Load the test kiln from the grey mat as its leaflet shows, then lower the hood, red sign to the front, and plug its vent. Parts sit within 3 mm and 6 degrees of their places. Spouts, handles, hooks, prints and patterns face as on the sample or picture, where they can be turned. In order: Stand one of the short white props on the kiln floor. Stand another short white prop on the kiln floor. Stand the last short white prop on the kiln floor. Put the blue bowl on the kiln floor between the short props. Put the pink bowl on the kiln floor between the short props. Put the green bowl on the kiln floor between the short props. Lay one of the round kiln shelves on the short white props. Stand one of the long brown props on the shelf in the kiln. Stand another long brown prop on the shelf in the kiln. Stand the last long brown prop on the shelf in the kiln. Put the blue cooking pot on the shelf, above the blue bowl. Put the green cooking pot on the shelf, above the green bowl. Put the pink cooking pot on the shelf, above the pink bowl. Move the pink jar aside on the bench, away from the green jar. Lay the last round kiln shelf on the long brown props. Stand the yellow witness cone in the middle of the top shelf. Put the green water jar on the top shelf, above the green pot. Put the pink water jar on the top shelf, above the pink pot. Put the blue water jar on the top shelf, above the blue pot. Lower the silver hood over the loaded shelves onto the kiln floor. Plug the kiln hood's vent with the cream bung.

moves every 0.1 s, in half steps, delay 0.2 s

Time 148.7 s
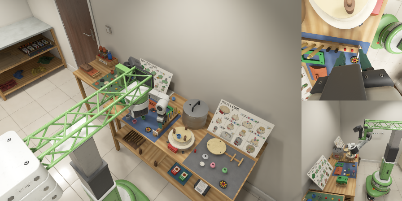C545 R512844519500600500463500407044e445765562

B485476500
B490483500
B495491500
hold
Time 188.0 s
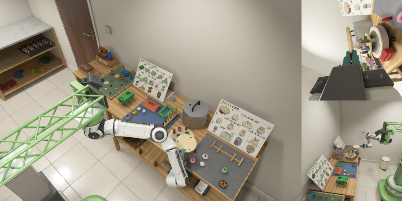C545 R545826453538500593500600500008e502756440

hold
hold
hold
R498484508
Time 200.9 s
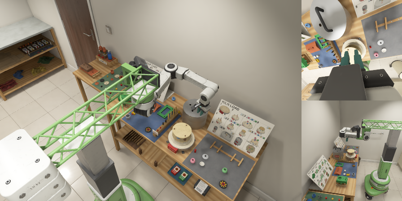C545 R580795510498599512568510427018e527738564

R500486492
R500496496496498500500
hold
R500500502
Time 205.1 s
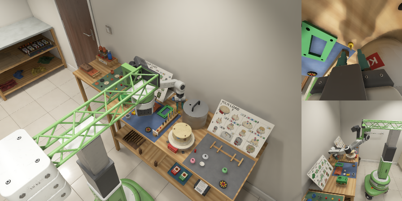C545 R554863585501597476600500505036e480782569

R500542500
R500540500
R498534500
R500520498
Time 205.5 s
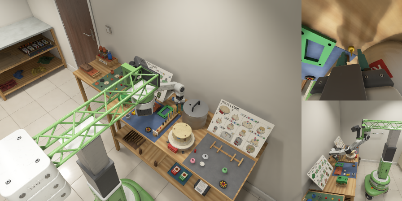C545 R554871585501597476600500505036e483787567

hold
hold
R500498500500500500481
hold
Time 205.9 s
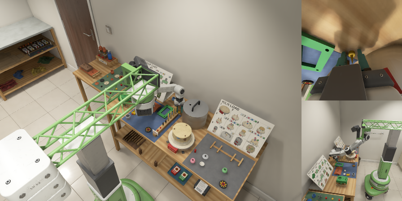C545 R554875585501597476600500505036e483788566

hold
hold
hold
hold
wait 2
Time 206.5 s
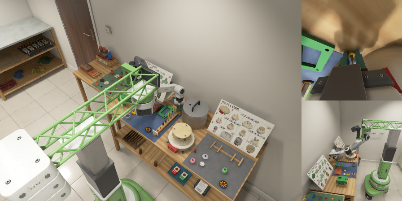C545 R554875585501597476600500505021e483788566

R498500500500500500494
hold
R500500500
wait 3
R500478500
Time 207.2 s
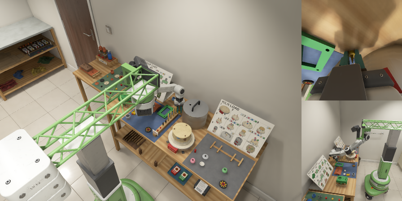C545 R554875585501597476600500505021e483788566

R500452500500504500500e490472514
R498422500500512500500e486454522
R498402498500518502500e486446524
R498392496500520502500e486444522
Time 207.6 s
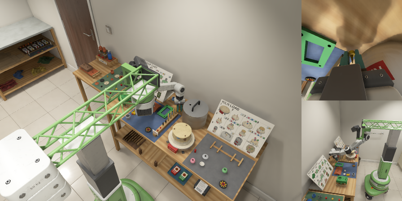C545 R554865585500597476600500501021e481783568

R500390488498522500500e488442520
R498396470498524500500e484448516
R496406450498526500500e486452514
R497424426500526502500
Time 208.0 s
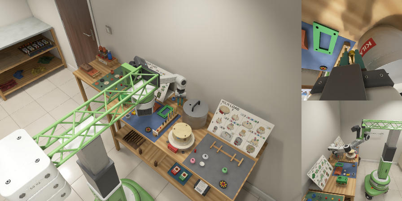C545 R554842582496597477599500484021e478771573

R497444408500526502500
R497466396498524500500
R497480392498522500500
R497486388498520500500e514500500
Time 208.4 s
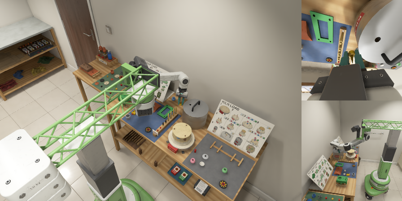C545 R553829563492597478594500466021e475765574

R497488388498520500500e522500500
R497488388498522500500e530502500
R497488388500520500500e538504500
R497488388500518500500e550504498
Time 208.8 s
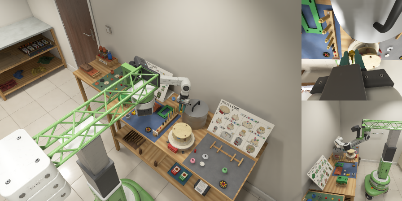C545 R552826539488597479587500451021e480765574

R497492390498518500500
R497498394498518500500
R497508404500520500500
R499522432500520500500
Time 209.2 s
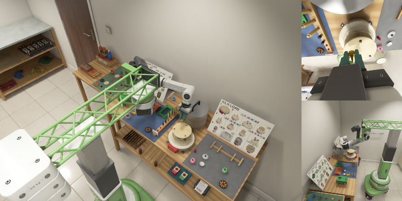C545 R551825515486597481580500440021e491767573

R498532464498516502500
R500538486498510500500
R500534496
R500522500
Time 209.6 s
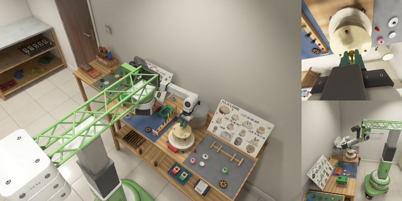C545 R551832505483597483572500430021e499772571

hold
hold
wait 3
R496504502
R494510502500498500500
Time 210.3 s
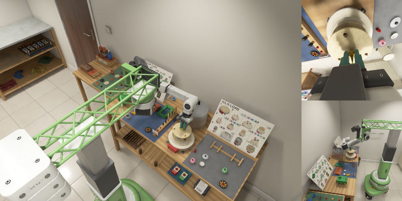C545 R551834505483597483572500430021e498774570

R496514500
R498512500500500500510
Re502496500
hold
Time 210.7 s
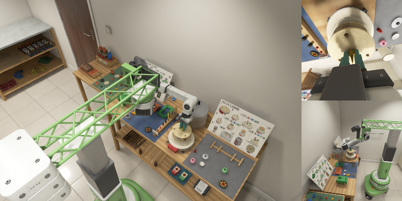C545 R550836506483597482572500431021e497775570

hold
R500500500
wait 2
R500478500
R500456500
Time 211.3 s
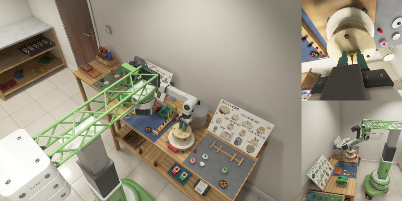C545 R550837506483597482572500431031e497775570

R500446498500504500500
R504448494500510498521
R520464482502520496500
R536482464502530494500
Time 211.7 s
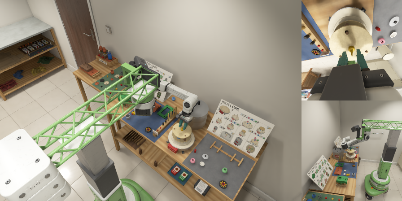C545 R550828506483597483571500429031e499770571

R557500447502532494500e594496473
R573514433500530494500e610500459
R579524427500530494500e613508445
R577528427502530494500e605510439
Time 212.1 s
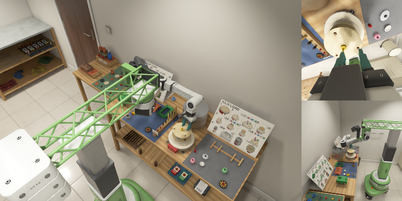C545 R559825497484598487555498416051e518768566

R577530427502530494500e597508435
R579532425500532492500e589508431
R579530427500534492500e583506427
R579530427500534492500e577504423
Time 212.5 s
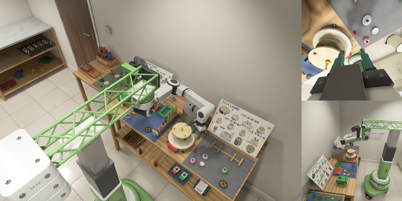C545 R578832479486599492531497405052e540770551

R579530427500532492500e571504417
R579530427500532492500e563504415
R579530427500534492500e559502411
R579530429502534492500
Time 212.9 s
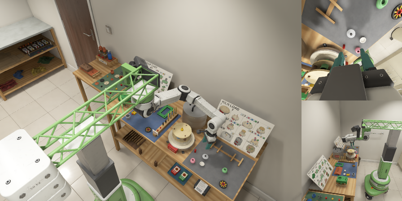C545 R593838464488599495509496400052e555771533

R579532429502532492500
R577536429500530492500
R573544433500530492500
R565554443500532490500e521512406
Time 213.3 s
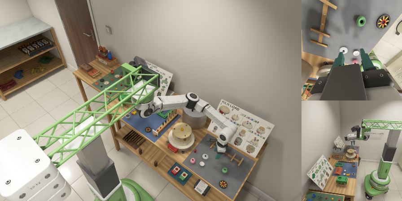C545 R610845448492600499484497401052e566772511

R546558460500534490500
R528558478500530492500
R512552492500520494500
R504540500
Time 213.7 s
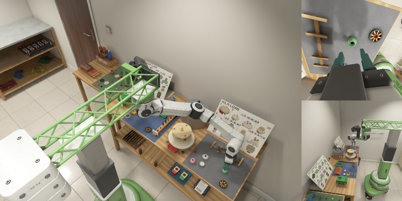C545 R622858437498600500459499409052e568776494

R500522502500502498500
hold
R500500500
hold
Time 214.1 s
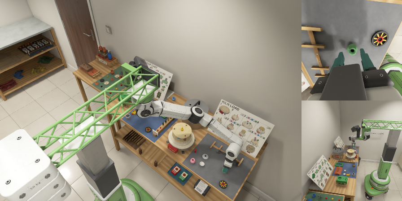C545 R622864437500600500455500411052e567779492

hold
hold
R500512498500502500500
R498526498
R498534498
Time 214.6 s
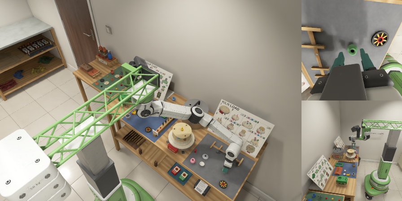C545 R623865437500600500455500411052e567780492

R500534500
R500530498
R498526500
R500516500
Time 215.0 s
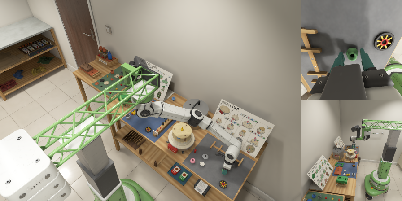C545 R622872436500600500454500411052e566783488

hold
hold
R500498500500500500481
hold
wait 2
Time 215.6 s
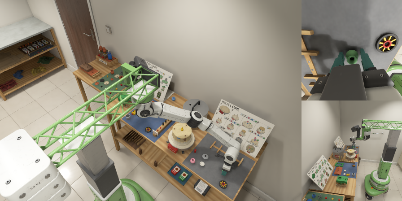C545 R622874436500600500454500411052e565785487

hold
hold
hold
R500500500500500500495
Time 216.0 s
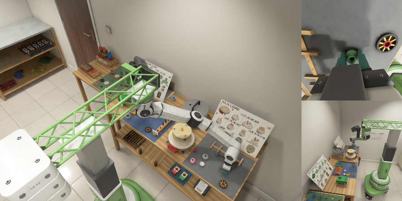C545 R622874436500600500454500411037e565785487

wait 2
R498480500500498500500
R496460504500494500500e508476526
R482446522500486500500e507470558
R462440540500478500500e499472588
R447442557500478500500e487476606
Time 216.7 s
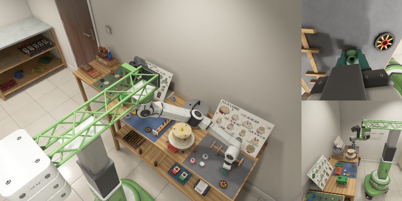C545 R622868437500600500457500410037e566781494

R437446565500480502500e477478608
R433450569500482502500e471480604
R431452571500482502500e465480600
R431454573500480502500e459480596
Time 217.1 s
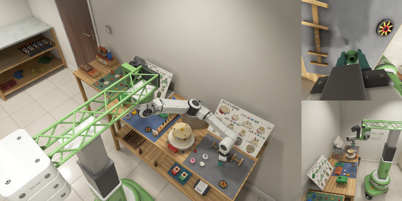C545 R610857450500600500472500404037e562776517

R431454571500478502500e453482590
R431454571500478502500e449478586
R431454571500478500500
R433454573500478500500
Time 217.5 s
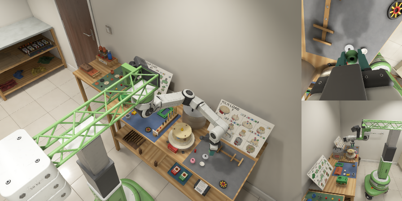C545 R595846465500600500487500401037e552771537

R433454571500478502500
R433454571502478502500e431472571
R433454571502478500500e427468567
R431456571500480502500e419470563
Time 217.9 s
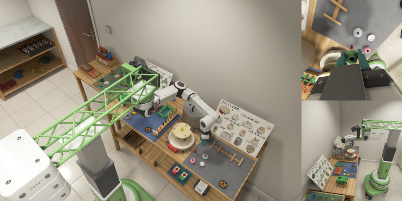C545 R581837481500600500503500400037e538766554

R433458571500482502500e411472561
R437468567500482500500e412480549
R443484559500480500500e418490537
R462506538500480502500e444500523
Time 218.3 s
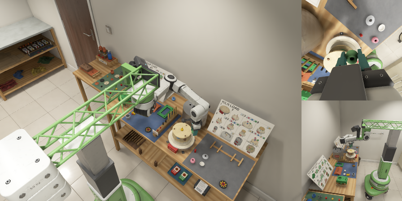C545 R567828496501600500518500402037e520761567

R482524518500484502500
R496532506500492500500
R500532502
R500520500
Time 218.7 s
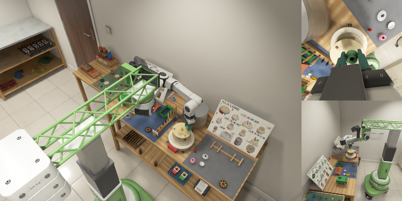C545 R560830503500600500530500405037e511763570

hold
hold
hold
hold
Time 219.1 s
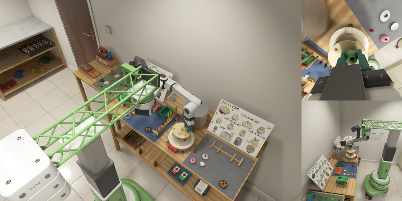C545 R560834504500600500530500405037e511764569

hold
R500508500
R500514502
R500514502
R500512500500500500510
hold
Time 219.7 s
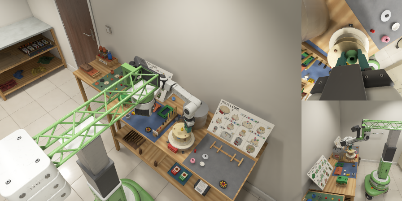C545 R560836504500600500530500405037e510766569

hold
hold
hold
hold
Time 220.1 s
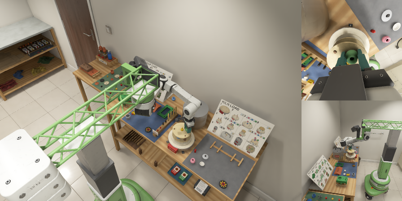C545 R560837504500600500530500405044e510766569

hold
hold
R498480500
R498458500
R500442496500496500500
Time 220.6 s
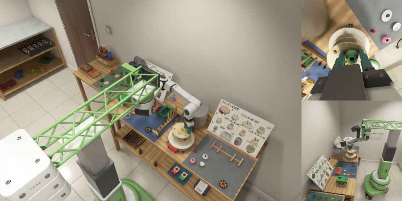C545 R560834504500600500530500405047e510766569

R502440486500492500504e518466500
R506458466500490500500
R511484442500490500500
R515512420500490502500
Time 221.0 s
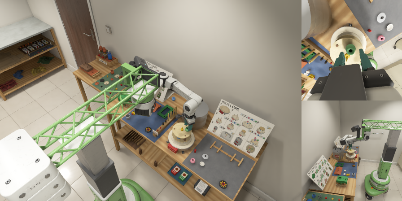C545 R560824500501600500535500406047e514760569

R515532408500490500500
R515544404500490500500e587538439
R515548406500490500500
R515556410500490500500
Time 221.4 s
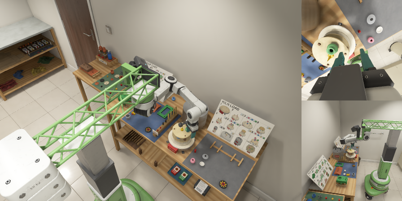C545 R564831479500600500543500410051e532767558

R515562414500490500500
R513572426500490500500
R509582438500490500500e525554444
R506584458498490498500e508548460
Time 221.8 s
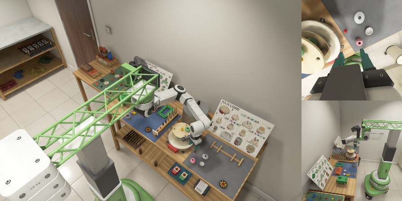C545 R566844463499600501549501413051e545779542

R504580478498490498500e494544474
R502564492
R500544498500498500500
R498522500
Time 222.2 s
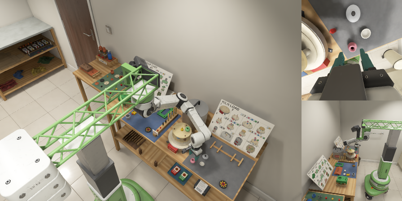C545 R567862457500600500555500416051e545788536

hold
R500498500
hold
hold
hold
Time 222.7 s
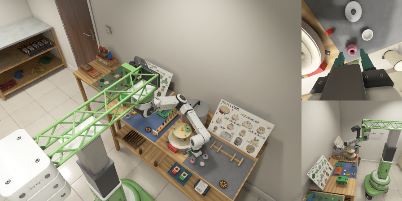C545 R567863457500600500555500416051e544789535

R500512500
R500526500500500498500
R500534498
R500534500
R500532500e498510496
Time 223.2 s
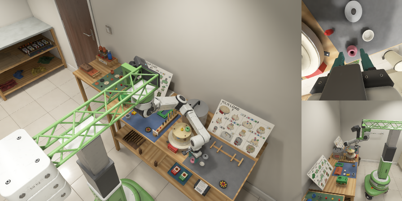C545 R567867457500600500555500416051e543792534

R500528500e498508496
R500516500e498504498
hold
R500500500
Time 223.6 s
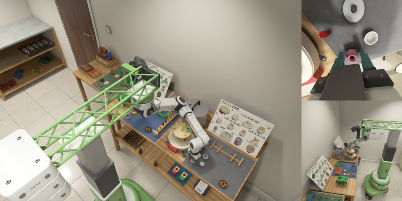C545 R567874457500600500555500416051e542794533

R500500500500500500482
hold
hold
hold
hold
